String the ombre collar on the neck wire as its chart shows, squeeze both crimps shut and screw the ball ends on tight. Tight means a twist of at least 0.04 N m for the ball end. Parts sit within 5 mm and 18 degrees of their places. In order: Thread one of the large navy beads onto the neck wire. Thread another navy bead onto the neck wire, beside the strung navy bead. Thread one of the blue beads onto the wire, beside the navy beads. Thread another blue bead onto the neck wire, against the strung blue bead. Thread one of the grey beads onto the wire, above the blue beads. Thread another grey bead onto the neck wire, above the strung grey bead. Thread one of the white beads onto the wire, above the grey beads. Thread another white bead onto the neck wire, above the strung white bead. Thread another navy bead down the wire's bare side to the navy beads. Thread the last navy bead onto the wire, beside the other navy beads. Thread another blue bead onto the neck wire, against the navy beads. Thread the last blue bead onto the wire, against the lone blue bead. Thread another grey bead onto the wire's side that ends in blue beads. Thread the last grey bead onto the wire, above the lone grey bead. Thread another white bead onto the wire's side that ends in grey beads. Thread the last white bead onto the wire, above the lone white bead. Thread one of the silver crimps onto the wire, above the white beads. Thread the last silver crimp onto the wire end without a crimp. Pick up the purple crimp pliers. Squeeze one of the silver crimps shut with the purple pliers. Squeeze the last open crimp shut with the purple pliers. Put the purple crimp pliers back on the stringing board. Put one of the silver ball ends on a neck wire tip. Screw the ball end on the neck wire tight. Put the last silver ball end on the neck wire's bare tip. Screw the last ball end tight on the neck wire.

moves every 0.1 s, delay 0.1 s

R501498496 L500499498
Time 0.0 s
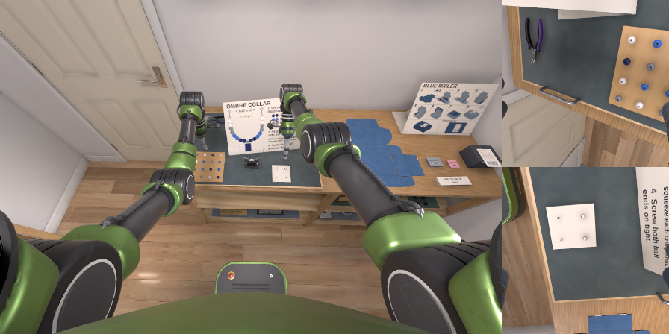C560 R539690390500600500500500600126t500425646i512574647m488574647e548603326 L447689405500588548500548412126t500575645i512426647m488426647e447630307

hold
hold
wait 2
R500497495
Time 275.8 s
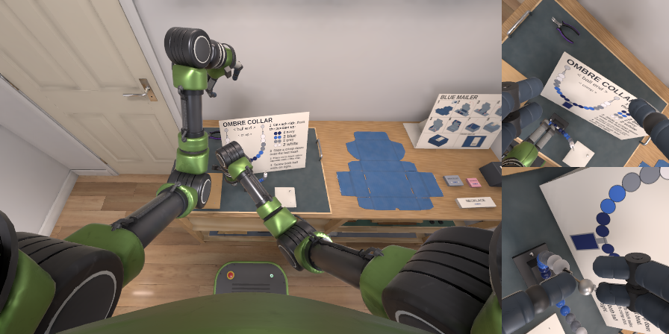C560 R487695359503581558504442581013t500484629i512514631m488515630e537648272 L479609390493591541581482555072t500545645i512457647m488456646e459630306

R501500496500434500500
R502499496500434500500
R502499496500434500500
R503499497500434499500
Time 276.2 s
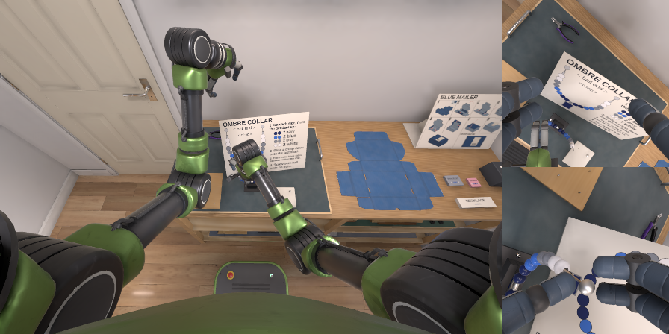C560 R486695358459581541443442558013t500484629i512514631m488515630e542649271 L479609390493591541581482555072t500545645i512457647m488456646e459630306

R503499497500434499500
R504500498500434500500
R504500499500434500500
R504499500501434500500
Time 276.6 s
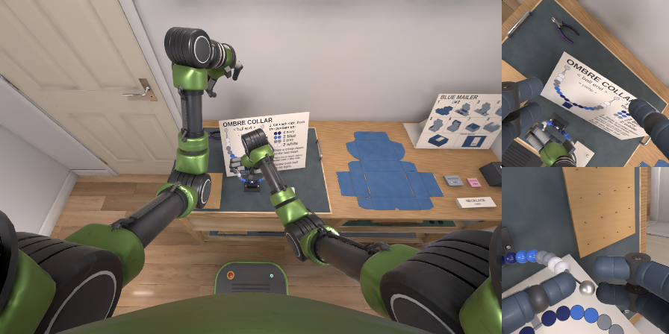C560 R487695356442581497419442497013t500484629i512514631m488515630e541646279 L479609390493591541581482555072t500545645i512457647m488456646e459630306

R503498500501434500500
R503499501501434500500
R502499501500434500500
R502499501501436500500
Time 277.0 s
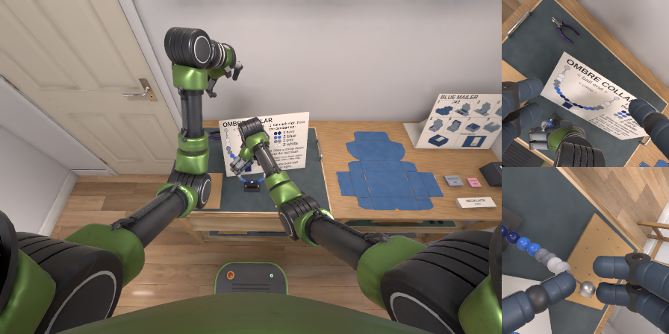C560 R488695356462581455448442438013t500484629i512514631m488515630e536639291 L479609390493591541581482555072t500545645i512457647m488456646e459630306

R501499501501439500500t500504500i500496500m500496500
R501499502501448500500t500505500i500495500m500495500
R500499502501458500500i500495500m500495500
R501499501501474500500t500505500i500495500m500495500
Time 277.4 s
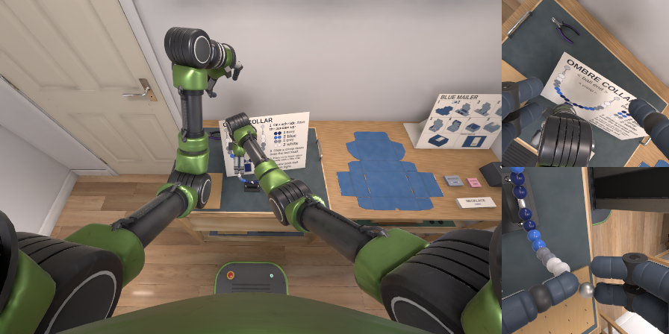C560 R489695356504581442505442419008t500487629i512511631m488512631e529631298 L479609390493591541581482555072t500545645i512457647m488456646e459630306

Rt500499500i500495500m500501500
R501499499500497500500t500501499i500500499m500499499
Rt500503498i500500499m500497498
Rt500505497i500499498m500495498
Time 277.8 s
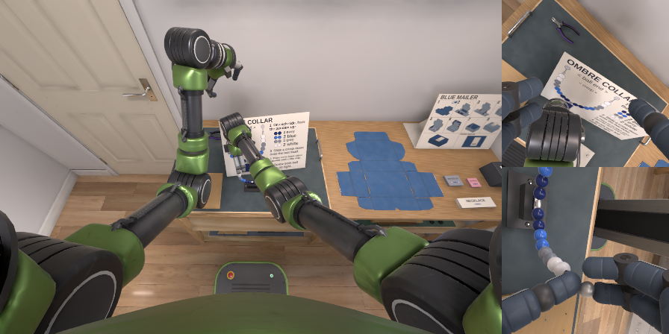C560 R490695357517581445524442422004t500488630i512507631m488512631e527630299 L479609390493591541581482555072t500545645i512457647m488456646e459630306

R501499499500502500500t500506497i500497499m500495498
R501499498500513500500t500505497i500498499
R502499497500527500500i500498499m500494497
R502499496500542500500
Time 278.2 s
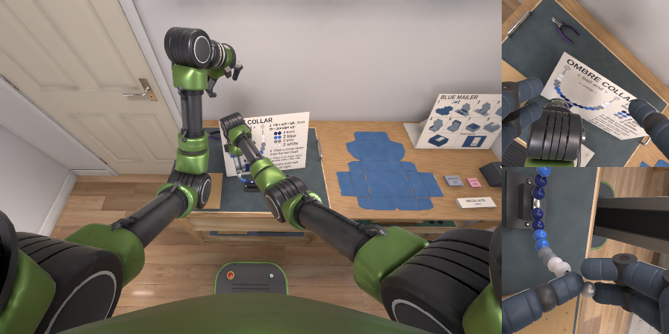C560 R490695357514581444520442421001t500490629i512505629m488511631e527630299 L479609390493591541581482555072t500545645i512457647m488456646e459630306

R501499496501553500500t500504498
R501499496501560500500
R500499496500563500500
R499499496500565500500
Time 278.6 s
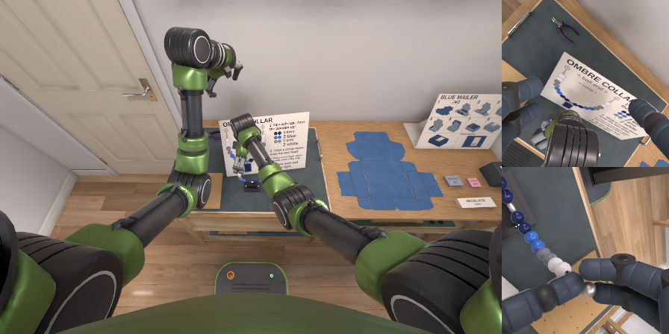C560 R489695356480582446471442424000t500490629i512504628m488511631e533636294 L479609390493591541581482555072t500545645i512457647m488456646e459630306

R498499496500566500500
R498500497500566500500
R498499498499566500500
R497499498499566500500
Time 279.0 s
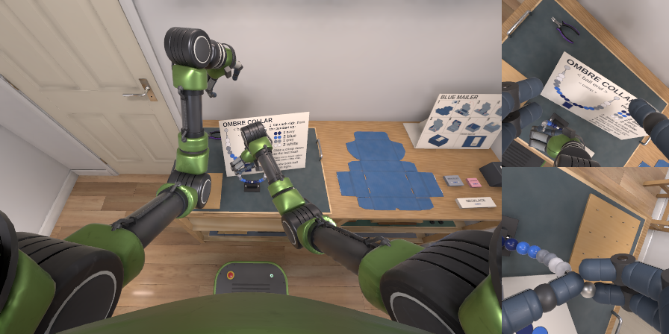C560 R488695356446582479424442469000t500490629i512504628m488511631e540644283 L479609390493591541581482555072t500545645i512457647m488456646e459630306

R497499499500566500500
R497500500500565500500
R497500501500565500500
R498499501500566501500
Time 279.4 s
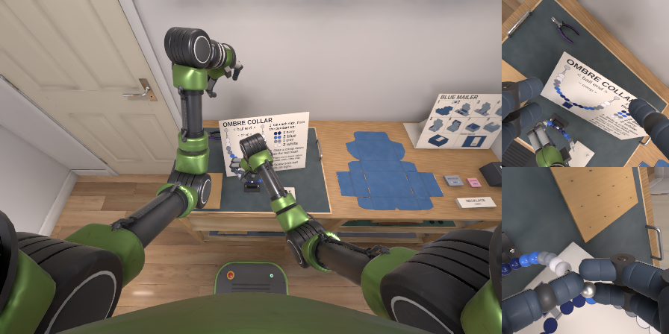C560 R486695357448582525426442535000t500490629i512504628m488511631e542649272 L479609390493591541581482555072t500545645i512457647m488456646e459630306

R498499501500566500500
R499499501500566500500
R499499502500566500500
R500499502500566500500
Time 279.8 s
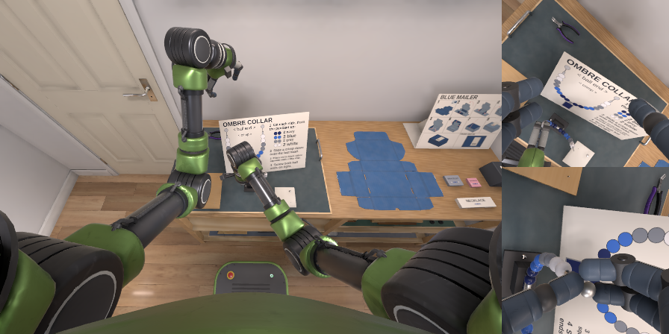C560 R486695358483582555476442578000t500490629i512504628m488511631e540649270 L479609390493591541581482555072t500545645i512457647m488456646e459630306

R500499502500566501500
R501499502500566501500m500493496
R502499501500566500500
R503499501500566500500
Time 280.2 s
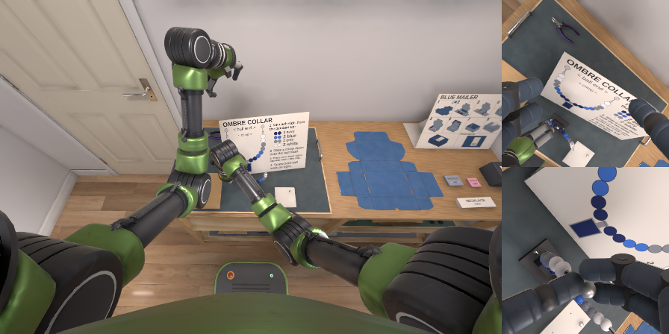C560 R487695360529581550541442570000t500490629i512504628m488511631e532645276 L479609390493591541581482555072t500545645i512457647m488456646e459630306

R503499500500566500500
R504498500501566501500
R504498500501566500500
R504498499500564500500
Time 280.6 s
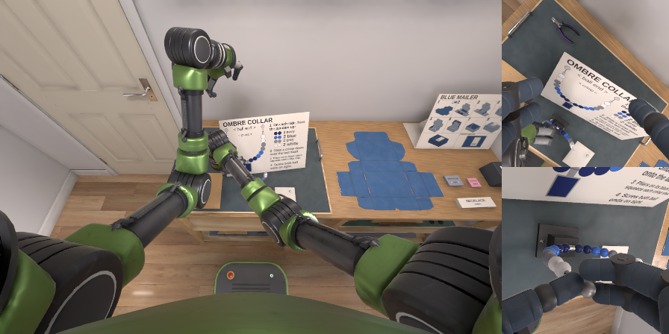C560 R489696359557581512579442517000t500490629i512504628m488511631e524637287 L479609390493591541581482555072t500545645i512457647m488456646e459630306

R503499498500561501500t500503499m500495497
R503499498501553501500t500501500m500498499
R503499498501542500500t500499500i500501500m500501500
R502498497500526500500t500498500i500502500m500502500
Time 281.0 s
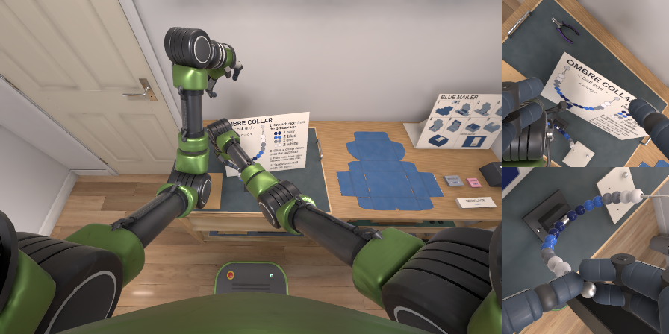C560 R490696358549581469569442457001t500490629i512504628m488511631e523630296 L479609390493591541581482555072t500545645i512457647m488456646e459630306

R502498497500510500500t500497499i500504500m500503499
R501499498500490500500t500496499i500505500m500503499
R500499499501474500500
R498499499501458500500t500498500i500505501m500501500
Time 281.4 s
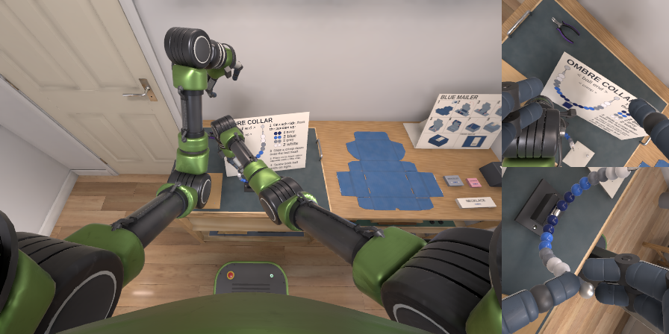C560 R490695358543581460560442445007t500487629i512508628m488515630e523629297 L479609390493591541581482555072t500545645i512457647m488456646e459630306

R498499499500447500500t500499501i500504502
R497500499500439500500i500504502m500499500
R497499499500436500500
R498500498500435500500
